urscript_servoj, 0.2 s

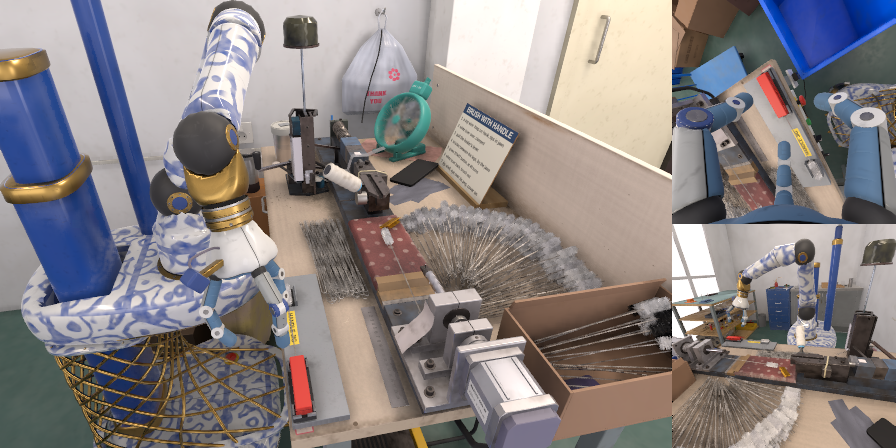R joints -8 28 -97 118 45 56 132, 214 -395 883, 16 -28 -95, -47 82 -32, 78, tips 0 -47 147, 40 23 147, -41 24 147. Torso joints 347. Camera 239 -818 1294, 15 84 -52, 98 -19 -1
servoj([-0.1461, 0.4876, -1.6949, 2.0514, 0.7794, 0.9704, 2.3008])
rq_move(115)
set_thumb([0.000, -0.047, 0.147])
set_index([0.040, 0.023, 0.147])
set_middle([-0.041, 0.024, 0.147])
set_torso([0.347])

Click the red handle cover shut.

halt
